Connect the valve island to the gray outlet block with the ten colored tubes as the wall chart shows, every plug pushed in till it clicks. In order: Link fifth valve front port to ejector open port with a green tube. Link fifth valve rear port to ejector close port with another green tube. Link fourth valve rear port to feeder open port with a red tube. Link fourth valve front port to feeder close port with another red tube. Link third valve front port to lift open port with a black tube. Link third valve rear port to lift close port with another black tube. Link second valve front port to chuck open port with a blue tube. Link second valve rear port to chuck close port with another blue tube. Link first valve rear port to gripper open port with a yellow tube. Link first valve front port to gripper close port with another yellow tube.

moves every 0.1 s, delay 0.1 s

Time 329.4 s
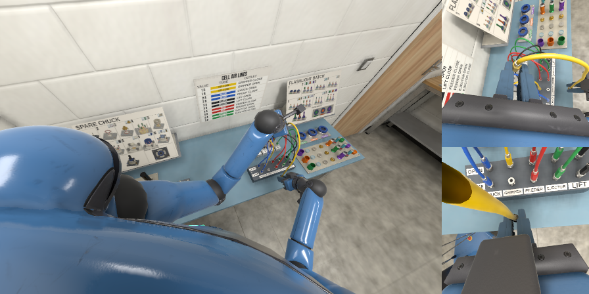C555 R583693335478582553592499539011e560653233 L570617363557562553527547416013e493639297 E522555

R496500508 L480538513492501498500
R496500508 L478541514492500498500
R495500509 L477543513492500498500
R495500510 L477543512491500497500
R496500510 L477543511491500497500
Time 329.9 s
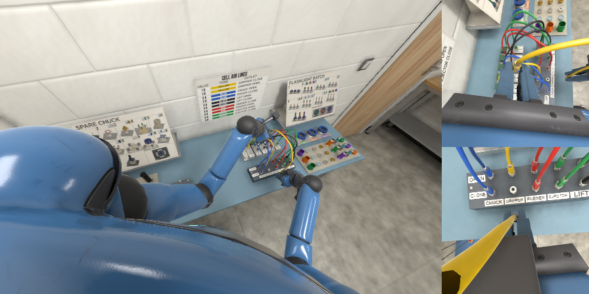C555 R581693339478582553592500539011e561653236 L560638370560568544528533410013e481645295 E522555

R495500510501500500500 L478544511492500497500
R493499511 L479544512492500497500
R494501511 L478544511492499497500
R495502511 L477544510492499497500
R496503510 L476544508492499498500
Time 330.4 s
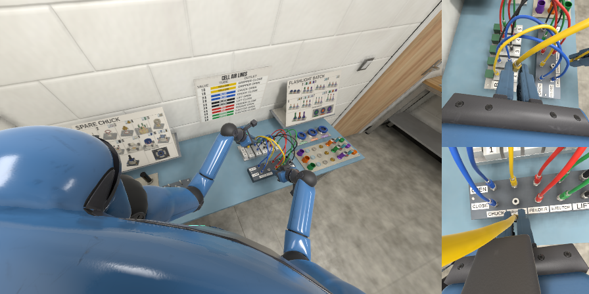C555 R578694346478581554592499539011e562652240 L546665377564570531530514406013e471648293 E522555

R497504508 L478543507492499498500
R497504507 L489544508493499498500
R497503507 L501543509495499498500
R497503507 L509536507
R498503506500499501500 L510528505
